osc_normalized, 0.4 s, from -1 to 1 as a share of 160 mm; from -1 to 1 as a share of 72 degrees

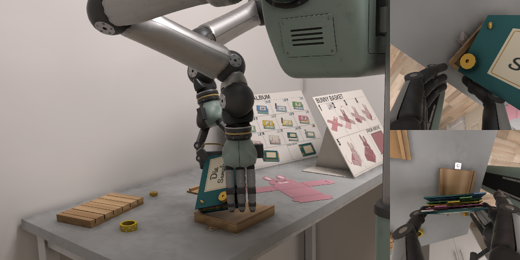R 360 -39 149, -31 8 -95, -95 -13 30, 103, tips 0 -62 145, 23 80 144, 0 59 147, -23 84 143. L 247 43 73, -1 -2 -100, 55 -83 1, 28, tips 0 23 144, 23 -23 146, 0 -23 146, -23 -23 147. Base. Camera -289 830 376, 64 -76 -14, -77 -64 -4

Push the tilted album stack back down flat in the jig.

[0.014, 0.003, -0.005, 0.000, 0.000, 0.000, -0.38, 0.000, 0.000, 0.000, 0.000, 0.000, 0.000, 0.000, 0.000, 0.000, 0.000, -0.009, 0.005, -0.107, -0.025, 0.039, -0.016, 0.014, -0.035, 0.19, 0.000, 0.000, 0.000, 0.000, 0.000, 0.000, 0.000, 0.000, 0.000, 0.000, 0.000, 0.000, 0.002, 0.001, 0.000]
